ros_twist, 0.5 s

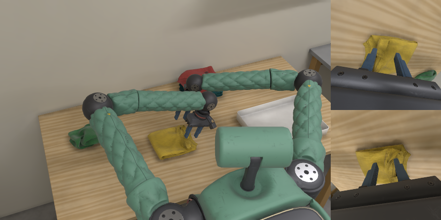R 752 -88 100, 0 33 -94, 0 -94 -33, 40. L 619 -87 100, 0 34 -94, 0 94 34, 44. Base. Camera -457 447 1389, 68 -26 -68, -36 -93 -1

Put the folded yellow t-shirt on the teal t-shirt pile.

right_twist: {linear: {x: 0.001, y: 0.184, z: 0.000}, angular: {x: -0.64, y: 0.00, z: 0.00}}
right_gripper: {position: 0.044}
left_twist: {linear: {x: -0.002, y: 0.183, z: 0.001}, angular: {x: -0.64, y: 0.00, z: -0.01}}
left_gripper: {position: 0.044}
cmd_vel: {linear: {x: 0.000, y: -0.001}, angular: {z: -0.006}}
